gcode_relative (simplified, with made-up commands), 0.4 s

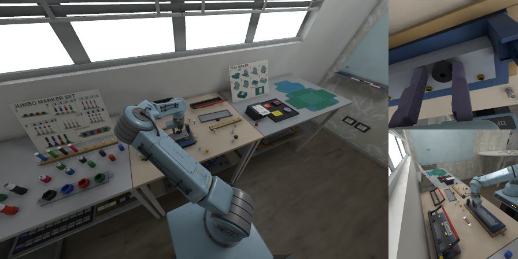R 578 9 63, 0 1 -100, -12 -99 -1, 32. Head -23 46. Camera 14 152 669, 64 -28 -72, -40 -92 0

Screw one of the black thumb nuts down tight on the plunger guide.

G91 G1 X1.7 Y-1.3 Z0.0 A-0.1 B0.0 C6.5 S32.1
